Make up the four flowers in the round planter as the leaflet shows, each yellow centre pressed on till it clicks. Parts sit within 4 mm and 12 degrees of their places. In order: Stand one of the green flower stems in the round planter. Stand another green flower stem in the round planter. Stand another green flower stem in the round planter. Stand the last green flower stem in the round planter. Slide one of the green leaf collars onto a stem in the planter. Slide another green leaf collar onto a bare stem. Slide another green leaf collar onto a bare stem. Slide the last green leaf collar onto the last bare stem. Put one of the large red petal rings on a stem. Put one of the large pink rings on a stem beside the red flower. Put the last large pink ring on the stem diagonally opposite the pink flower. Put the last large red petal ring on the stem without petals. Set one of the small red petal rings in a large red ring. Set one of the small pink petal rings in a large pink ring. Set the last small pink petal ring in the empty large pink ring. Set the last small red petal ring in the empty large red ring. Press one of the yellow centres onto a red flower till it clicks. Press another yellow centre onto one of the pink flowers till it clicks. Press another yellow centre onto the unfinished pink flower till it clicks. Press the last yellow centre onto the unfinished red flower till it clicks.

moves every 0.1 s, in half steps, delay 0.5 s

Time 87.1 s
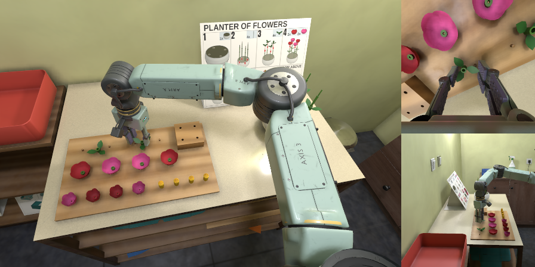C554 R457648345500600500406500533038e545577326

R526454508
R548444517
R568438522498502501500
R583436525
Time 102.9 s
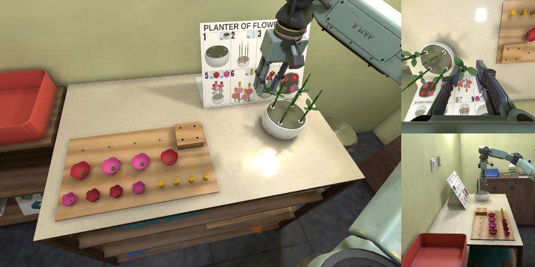C554 R554596359499600500401499487033e610560294

R514502502
hold
hold
hold
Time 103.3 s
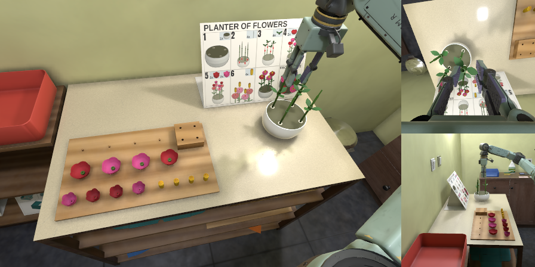C554 R572591362499600500400499493033e615560288

hold
hold
hold
hold
R496508491507500490500
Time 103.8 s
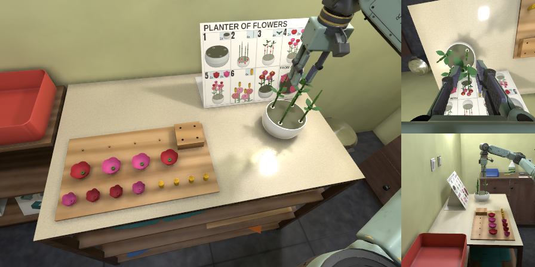C554 R575591362500600500400500494033e615560287

R491514482514500479500
R492520479515500476500
R494522485511500482500
R497528492
R499528498500500497500
R502526499500500500500
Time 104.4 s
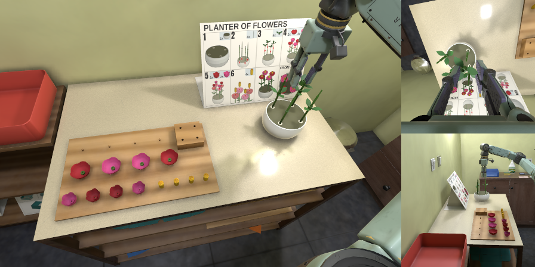C554 R574592361505600503400505494033e616559287

R502520499
R500514497
R500510497
R502510499
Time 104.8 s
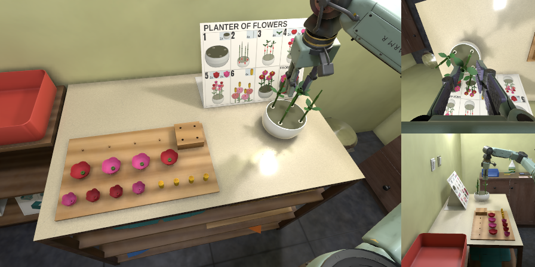C554 R573597358516598510402517495033e618558283

R502510499
hold
hold
hold
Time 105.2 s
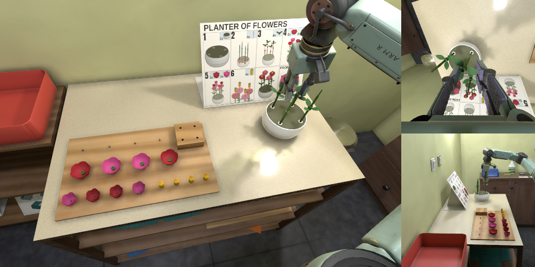C554 R573601358516598510402517495033e619560283

R498506504492500499500
R495514506484500495500
R493526508481500494500
R495536506484500495500
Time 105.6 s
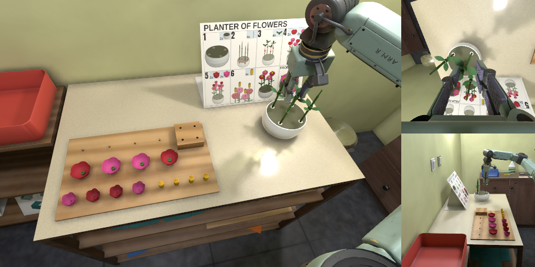C554 R574603358516598510402517495033e619561282

R500546503
R500550500
R502548499500500500506
R503540500
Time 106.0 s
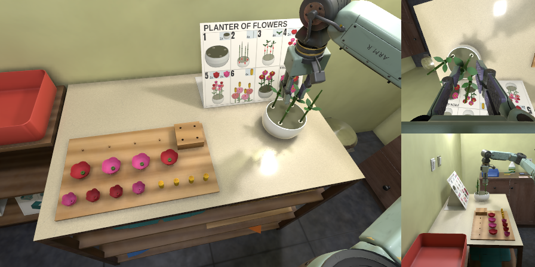C554 R573605359518598503402518493033e617561286

R501524502
hold
hold
hold
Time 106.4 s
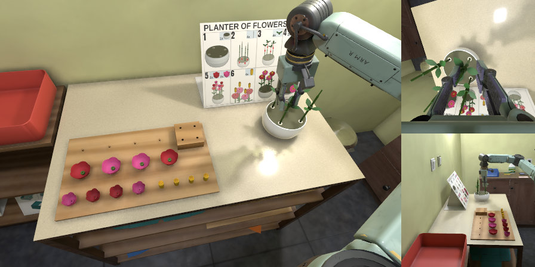C554 R572614359519598498402519492034e615564290

hold
hold
R500502500500500500500
hold
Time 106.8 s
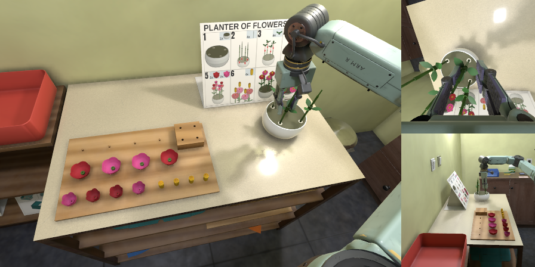C554 R572617359519598497402519492034e616566290

hold
hold
R500500500500500500500
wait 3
R500500500500500497529
hold
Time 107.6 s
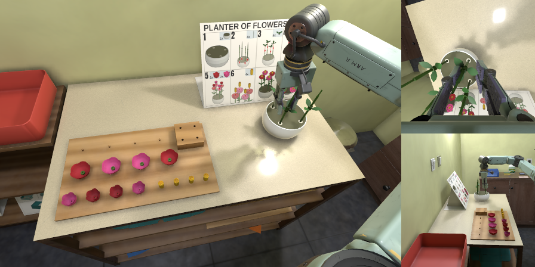C554 R572617359519598497402518492034e616566290

hold
R500500500500500500500
hold
hold
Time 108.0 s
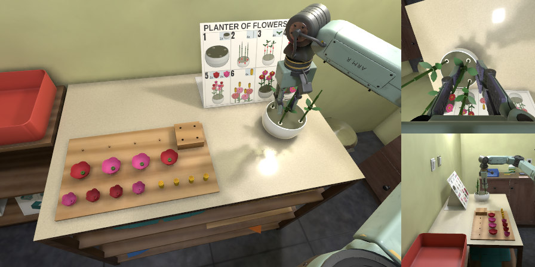C554 R572616359518598497402518493034e616566290

hold
hold
R500500500501500502500
R500498500502500509500
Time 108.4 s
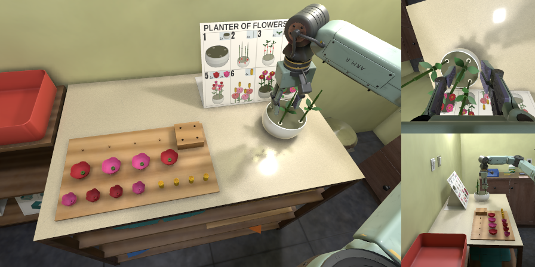C554 R572617359519598497402518493058e616566290

R500494500503498520500
R498488501505498526500
R498480501503500525500
R498452501501500514500
R500426500
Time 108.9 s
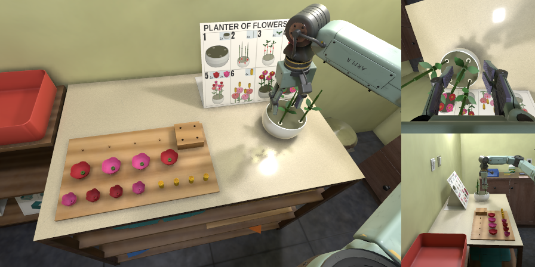C554 R572616359518598498402517493063e616566290

R499412498
R495422496
R481442494500502500500
R460468487
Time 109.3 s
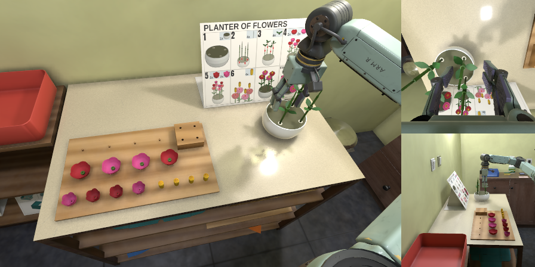C554 R572613359501600500400501492063e620570286

R436496478500504500500
R413518467500506500500
R404534464
R401544464500504500500
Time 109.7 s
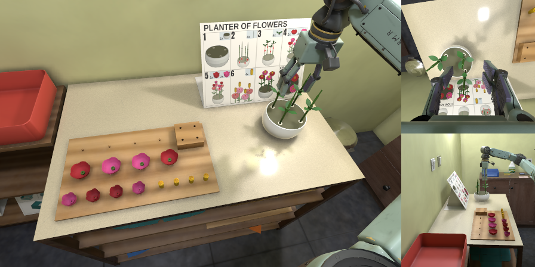C554 R571596359500600500400500492063e618563286

R402548466498506501500
R401550464498506501500e473498530
R403552463
R404552464501504502500
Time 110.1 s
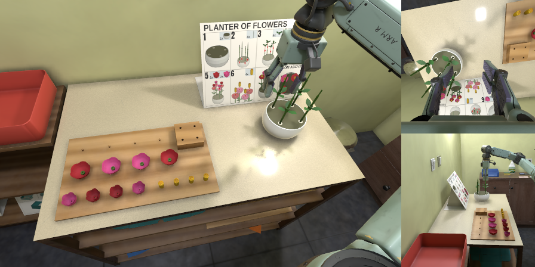C554 R557596353500600500400500495063e615560288

R402552466501506502500
R401552464498506501500
R405548466498504501500
R405550466501504502500e443536557
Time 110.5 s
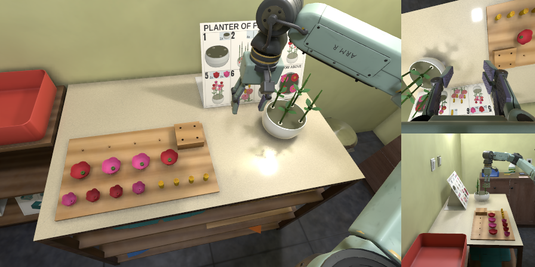C554 R536606346501600500400501499063e610560294

R403554467501506502500e437542559
R402556466
R407556469501504502500
R418554474501506502500
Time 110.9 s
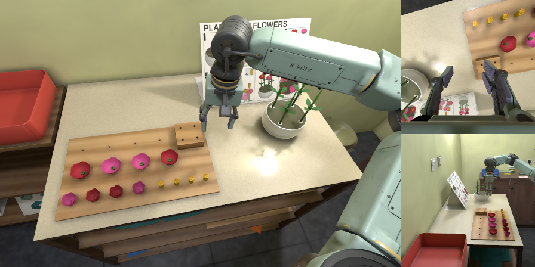C554 R515617338501600500400501503063e600560303

R436552485
R456546495500504503500
R480534503500504503500
R496524508
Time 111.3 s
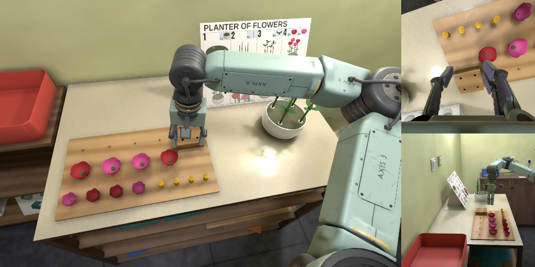C554 R495629331501600500400501506063e586566315

R500512507500502500500
hold
hold
hold
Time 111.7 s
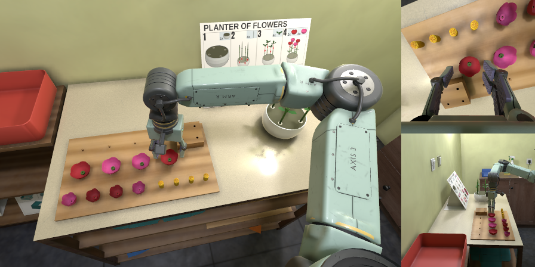C554 R483639328500600500400500510063e574570321

hold
R500502500
R500512500
R500524500500502500500
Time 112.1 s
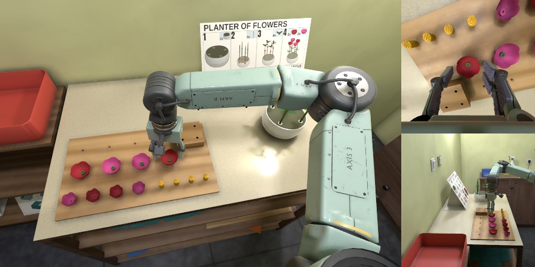C554 R483641329500600500401500511063e573572322

R500528500500504500500
R500524500500504500500
R502514499
hold
hold
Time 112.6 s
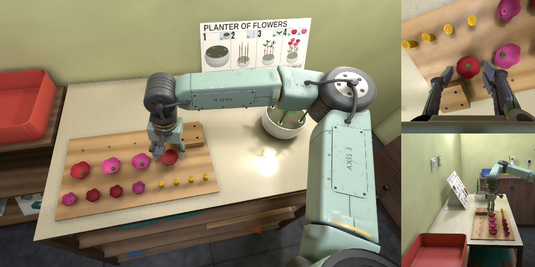C554 R483643329500600500401500511063e573572322

hold
hold
hold
R500500500500500500482
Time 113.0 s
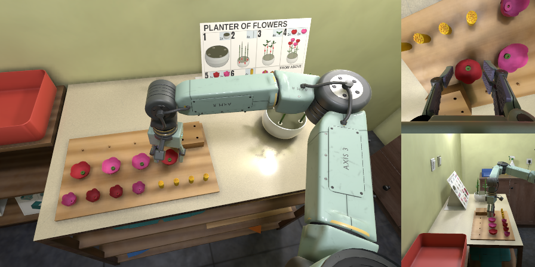C554 R483647329500600500401500513063e572574322

hold
hold
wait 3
R500494500
R500482500
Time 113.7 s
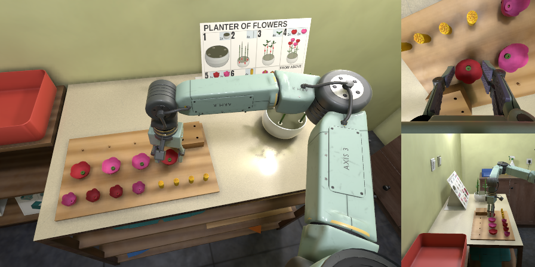C554 R483647329500600500401500513054e573574322

R510460503
R526438508
R546424515500502500500
R567420523
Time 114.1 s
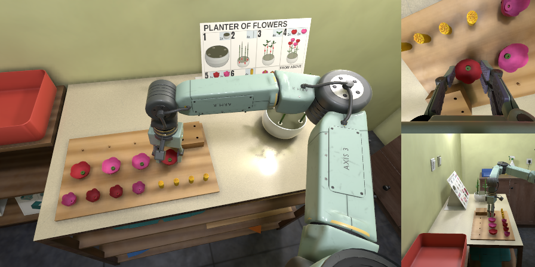C554 R483647329500600500401500513051e573574322

R579424526
R587430527
R591432529
R593436531
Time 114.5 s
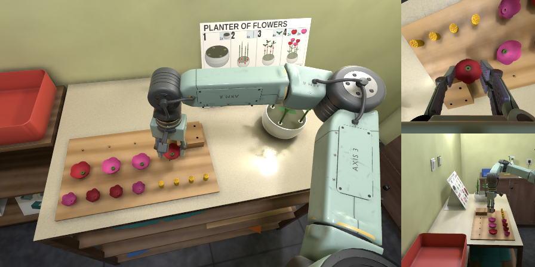C554 R487637330500600500401500513051e575571320

R594436532
R594438532499502498500
R596440536
R596446538
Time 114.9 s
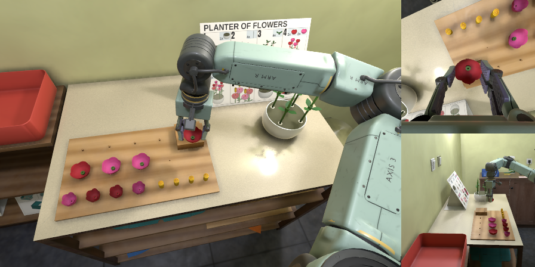C554 R503621335499600500401499514051e589565313

R594452542
R597456547
R598460552
R595466554
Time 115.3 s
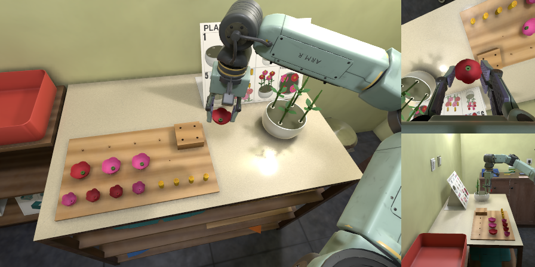C554 R523608342499600500401499515051e602562303

R595472557502502499500
R597478563
R596484566
R594488567
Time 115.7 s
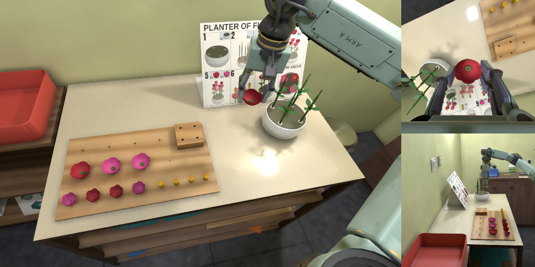C554 R543598352499600499401499515051e609561296

R594490570
R591492569
R582496564
R571500555502502496500
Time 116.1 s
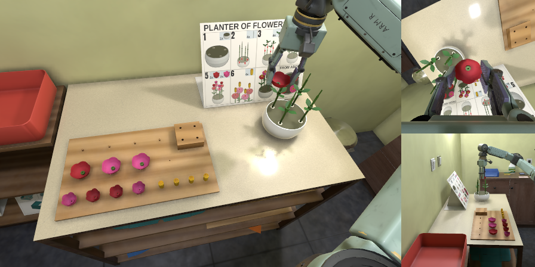C554 R563592364499600500401499515051e611561293

R554504542
R535506527
R516508515502500499500
hold
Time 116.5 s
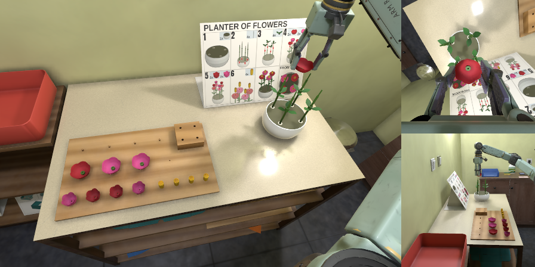C554 R583590378499600499401499516051e608562297

hold
hold
R500500500
hold
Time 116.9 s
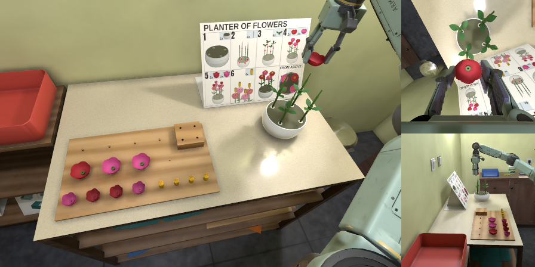C554 R593590385500600500401500516051e603562302

hold
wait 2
R499504488
R495508476502500499500
R497510472
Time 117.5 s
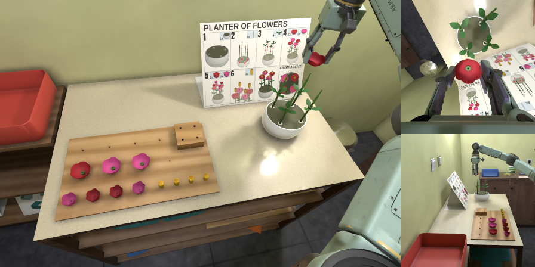C554 R593591386500600500401500516051e603562302

R496510478
R499514488
R499516496
R500516500
R498514501
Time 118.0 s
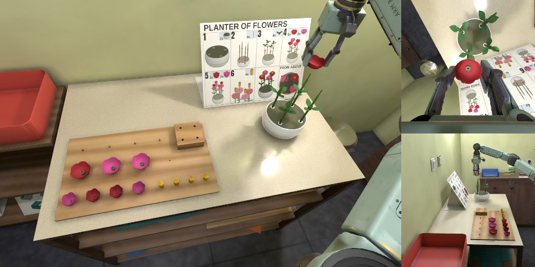C554 R592592383501600501401501516051e606562300

hold
hold
R502500499
hold
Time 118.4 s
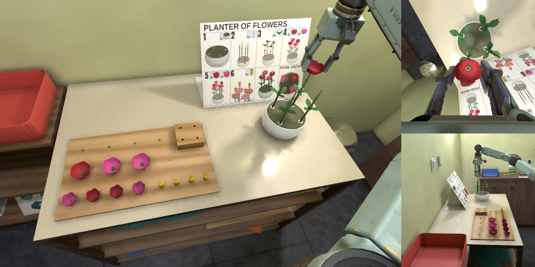C554 R592595381500600501401500516051e609564297

R500502500
R498512501
R498522501
R501524502498500501500
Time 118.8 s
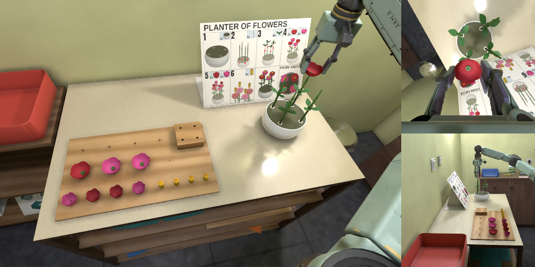C554 R592596381500600501401500516051e610565297

R501518502
R500510500
hold
hold
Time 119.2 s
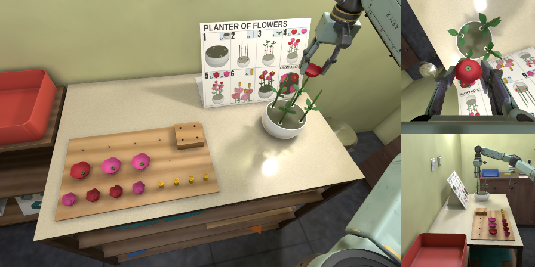C554 R592598381500600501401500516051e610565297

hold
hold
R500500500500500500513
hold
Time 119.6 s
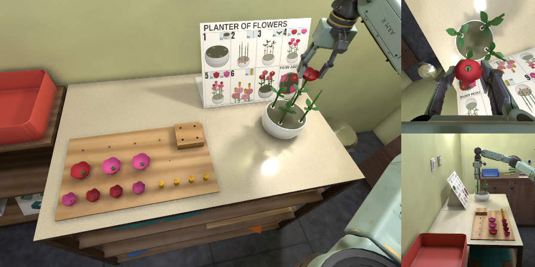C554 R592601381500600500401500516051e611567297

hold
hold
R500498500
R500488500
R497476500
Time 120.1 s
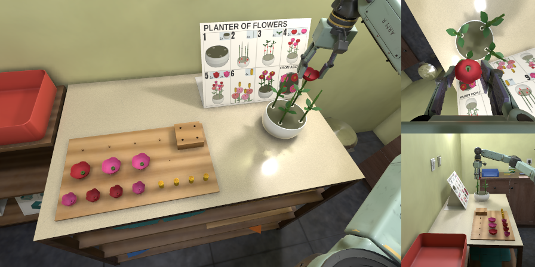C554 R592601381500600500401500516053e611567297

R486470495
R470470487
R444480475
R418492464500498500500
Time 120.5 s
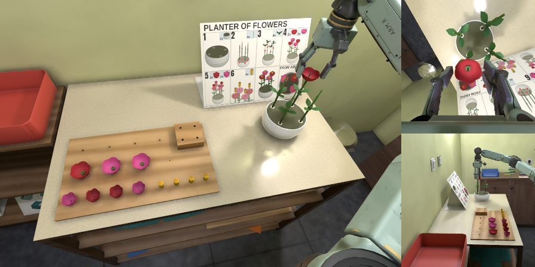C554 R592601381500600500401500516064e611567297

R405506459
R399512455
R395518453
R395524453498498501500
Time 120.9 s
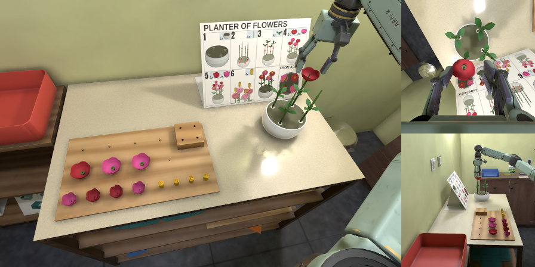C554 R588595379500600500401500516064e610564297

R394528454e488498511
R399528455
R399530455
R399534455
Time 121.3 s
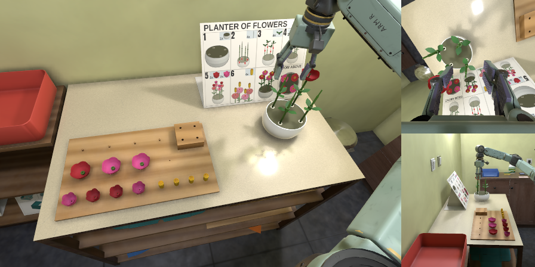C554 R568596370500600501401500516064e611564295

R398538456498498501500
R399538455
R402536456
R401538457
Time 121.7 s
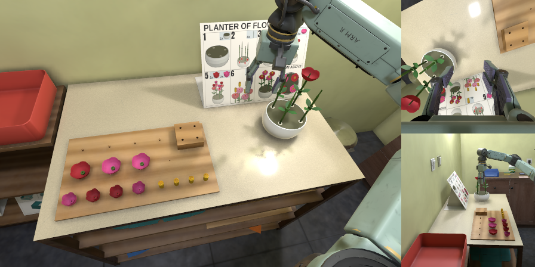C554 R547601360501600501401501515064e608563297

R401540457
R403538457500498503500
R402538456
R403538457
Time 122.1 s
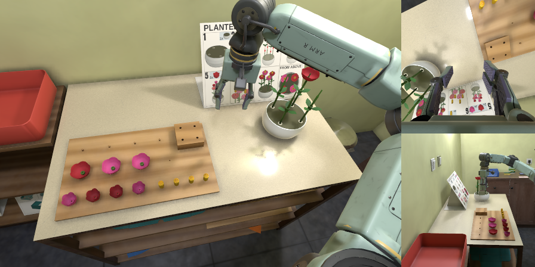C554 R526609351501600500401501514064e602564303

R403538457500498500500
R401538457
R402540458
R406542460
